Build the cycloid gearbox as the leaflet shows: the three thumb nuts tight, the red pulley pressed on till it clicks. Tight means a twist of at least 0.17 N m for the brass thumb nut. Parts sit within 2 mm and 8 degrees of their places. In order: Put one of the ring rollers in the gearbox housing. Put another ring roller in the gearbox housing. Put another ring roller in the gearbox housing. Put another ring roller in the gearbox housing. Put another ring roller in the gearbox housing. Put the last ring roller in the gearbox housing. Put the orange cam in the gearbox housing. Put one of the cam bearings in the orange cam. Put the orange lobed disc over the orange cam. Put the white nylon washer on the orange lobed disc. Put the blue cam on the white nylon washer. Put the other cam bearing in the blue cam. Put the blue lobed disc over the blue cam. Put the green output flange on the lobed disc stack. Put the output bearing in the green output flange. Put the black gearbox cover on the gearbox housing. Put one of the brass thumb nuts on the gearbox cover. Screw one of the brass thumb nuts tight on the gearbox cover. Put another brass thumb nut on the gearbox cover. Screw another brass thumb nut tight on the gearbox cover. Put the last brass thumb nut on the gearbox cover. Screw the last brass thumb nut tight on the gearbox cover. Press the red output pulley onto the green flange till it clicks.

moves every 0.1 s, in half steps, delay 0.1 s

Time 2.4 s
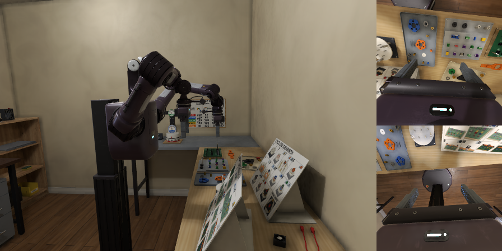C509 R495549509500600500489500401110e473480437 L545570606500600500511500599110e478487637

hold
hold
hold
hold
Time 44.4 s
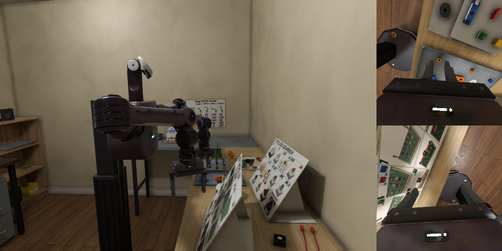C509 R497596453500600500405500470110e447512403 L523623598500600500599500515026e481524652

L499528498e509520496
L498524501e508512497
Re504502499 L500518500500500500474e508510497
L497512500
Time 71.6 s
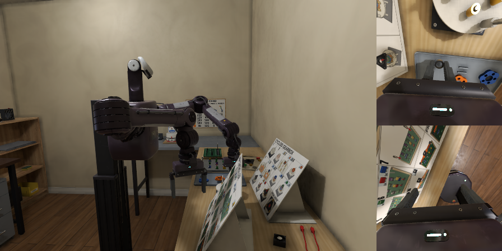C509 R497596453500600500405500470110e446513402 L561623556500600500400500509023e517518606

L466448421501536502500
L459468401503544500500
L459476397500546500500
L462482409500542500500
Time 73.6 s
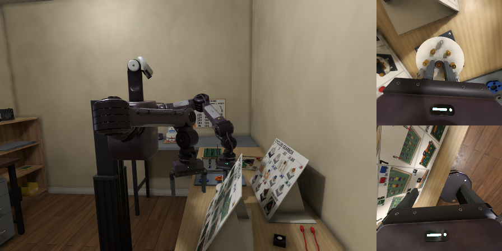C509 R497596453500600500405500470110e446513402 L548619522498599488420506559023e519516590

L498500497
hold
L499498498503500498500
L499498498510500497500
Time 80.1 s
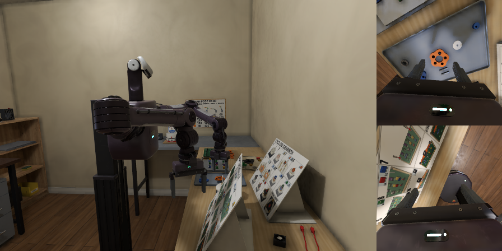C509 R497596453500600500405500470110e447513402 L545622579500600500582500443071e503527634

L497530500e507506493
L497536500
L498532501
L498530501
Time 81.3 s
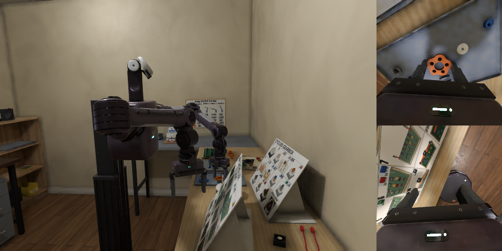C509 R497596453500600500405500470110e447513402 L545633579500600500582500443060e505531632

hold
hold
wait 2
L498480501
L497456500
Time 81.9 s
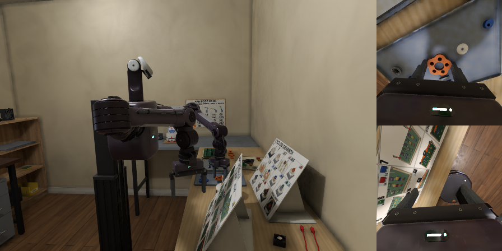C509 R497596453500600500405500470110e447513402 L544632579500600500582500443060e505531632

L498430487500496500500
L499416471500492500500e507452485
L500424441500488500500e523444459
L501440416500482500500e536448433
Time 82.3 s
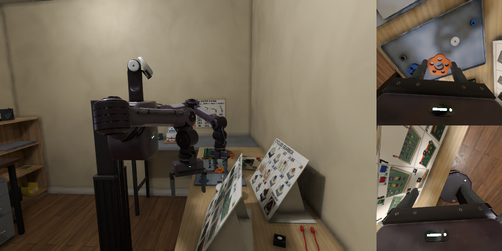C509 R497596454500600500405500470110e446513402 L545617574501600500584499446060e504524632

L503452400501478502500e540452415
L503460397500476500500e535460411
L502470396500476500500e531476412
L501478394498476501500e528484404
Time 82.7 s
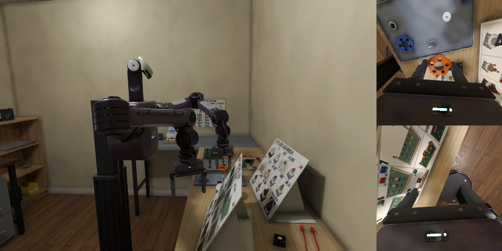C509 R497596453500600500405500470110e447513402 L546607552500600501592500461060e512513616

L500488392498474501500e521486399
L502494396499476498500e517498402
L501498408499480498500e512510413
L500500424499482498500
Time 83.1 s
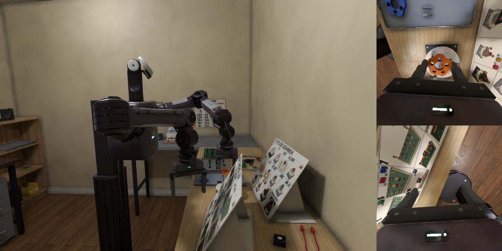C509 R497596453500600500405500470110e447513402 L547605528500600500598500479060e517511594

L500500448499486498500
L500498468497492500500
L500498486
L498498497500498500500
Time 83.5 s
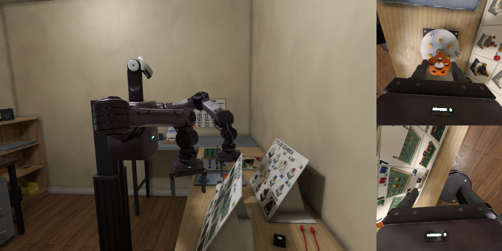C509 R497596453500600500405500470110e447513402 L548605518500600500599500488060e518513583

hold
hold
L501512512502500499500
L501526522504500499500
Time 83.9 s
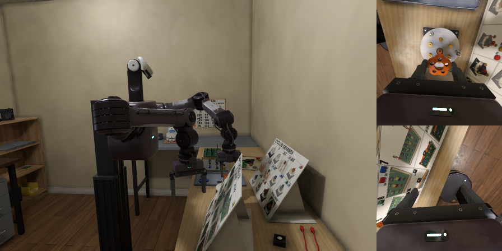C509 R497596453500600500405500470110e447513402 L547605517500600500599500488060e518513582

L500532524507500500500
L502530523506500498500
L500524517
L499516508502500499500
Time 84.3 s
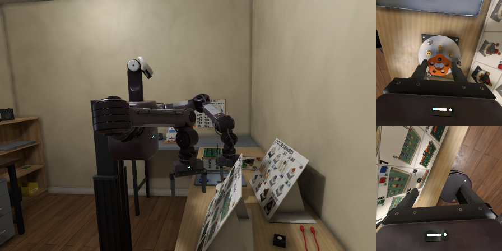C509 R497596453500600500405500470110e447513402 L548612522501600505599500489060e519516582

L498512504
L498512501
L500510503
L498510504
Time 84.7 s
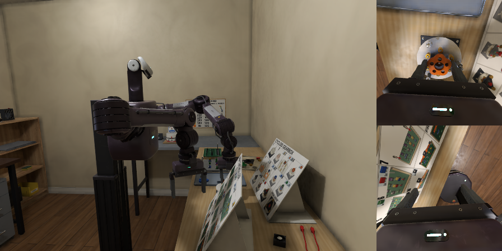C509 R497596453500600500405500470110e447513402 L548616522501600505599500488060e519518582

L497506502
L497500500
L498500497
hold
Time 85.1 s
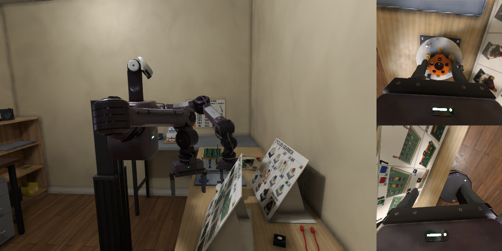C509 R497596453500600500405500470110e447513402 L548617522501600505599500489060e519518581

L497500500497500500500
L497500502496500501500
L497500502492500503500
L498500504491500501500
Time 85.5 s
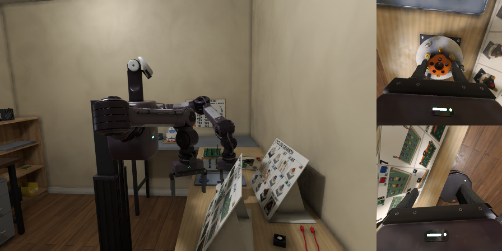C509 R497596453500600500405500470110e447513402 L548617522500600503599500488060e519519582

hold
L500498503
hold
hold
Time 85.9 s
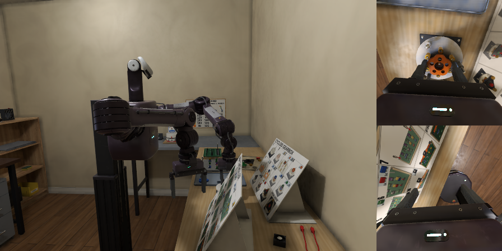C509 R497596453500600500405500470110e447513402 L548617522500600500599500489060e520519585

L498502504496500501500
L498504504491500501500
L498506504491500501500
L498506504
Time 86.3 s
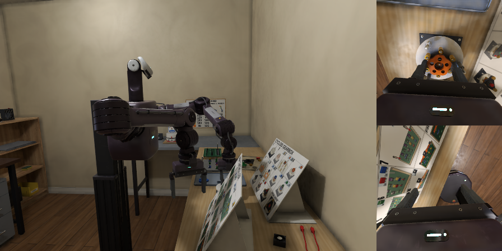C509 R497596453500600500405500470110e447513402 L548618522500600496599500489060e520520587

L497506502
L497506502
L497502500
L497500500
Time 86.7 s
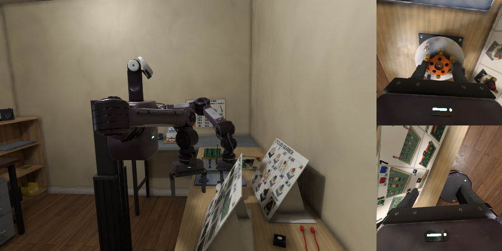C509 R497596453500600500405500470110e447513402 L548619522499600495599500489060e520521589

L497500500
L497500500
L497500500502500499500
L497500500504500499500
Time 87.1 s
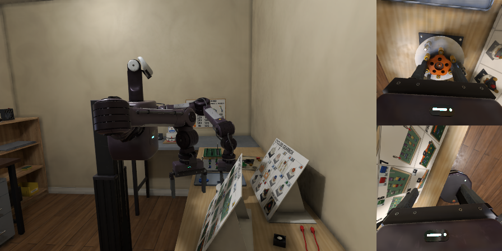C509 R497596453500600500405500470110e447513402 L548619522499600495599500489060e520521588

L498500501504500499500
L498500504506502498500e499496481
Le498494484
hold
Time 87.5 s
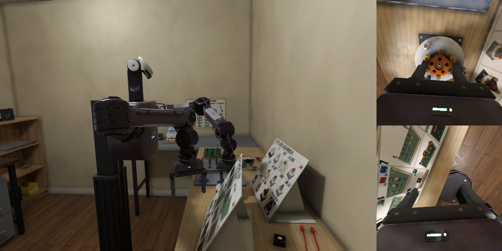C509 R497596453500600500405500470110e446513402 L548620522500600500599500488060e520521585

hold
hold
hold
hold
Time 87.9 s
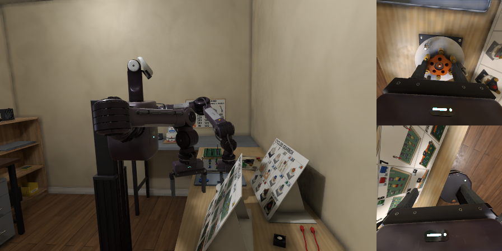C509 R497596453500600500405500470110e446513402 L548620522500600500599500488060e520520584

hold
L500502503
L501506504
hold
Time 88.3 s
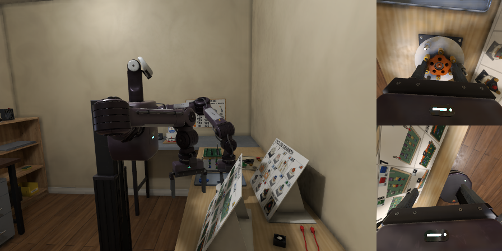C509 R497596453500600500405500470110e446513402 L548620522500600500599500488060e520520584

hold
hold
L497498502500500500515
L497498502500500500506
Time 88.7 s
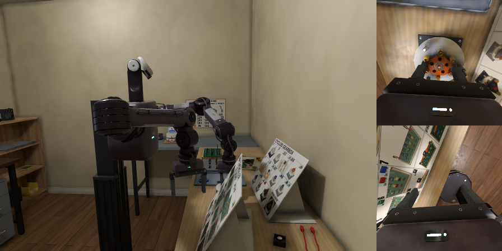C509 R497596453500600500405500470110e446513402 L548621522500600500599500488060e520521585

hold
hold
hold
hold
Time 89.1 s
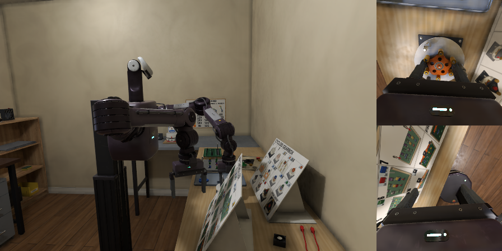C509 R497596453500600500405500470110e446513402 L548621522500600500599500488066e520521585

L498496501
L498478501
L500454503
L500422507
L500406517500500500472e487442516
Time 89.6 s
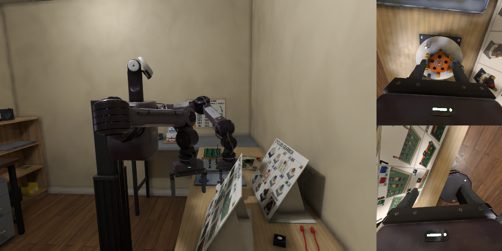C509 R497596453500600500405500470110e447513402 L548616522500600500599500488066e519518585

L509426550e485444540
L519462589
L524498610
L525522612
